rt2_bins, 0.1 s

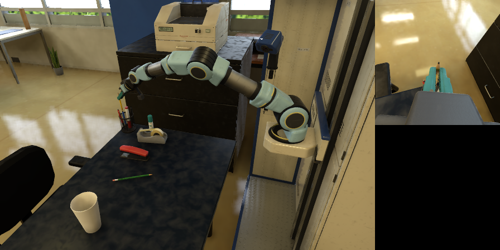R 95 -977 204, -25 -69 -68, -95 33 1, 6. Camera 1123 -205 783, -79 -30 -53, -34 94 -4

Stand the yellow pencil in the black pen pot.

0 128 126 120 130 127 128 255
